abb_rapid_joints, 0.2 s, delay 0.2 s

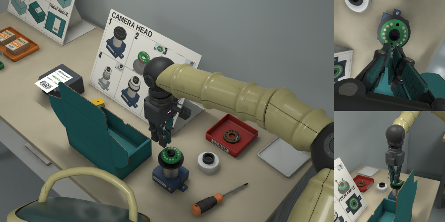R joints 126 4 72 94 -54 -76 -1, 605 237 947, -1 -1 -100, -99 16 0, 8. Torso joints 434. Camera -58 -207 1832, 60 39 -70, 54 -84 1
MoveAbsJ [126.2,3.5,72.2,94.4,-53.5,-75.5,-0.9], vmax, fine, tool0;
g_MoveTo 7.7;
Set_torso [434.2];

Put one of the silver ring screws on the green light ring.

MoveAbsJ [125.7,3.4,71.8,94.5,-53.8,-74.9,-1.0], vmax, fine, tool0;
g_MoveTo 0.2;
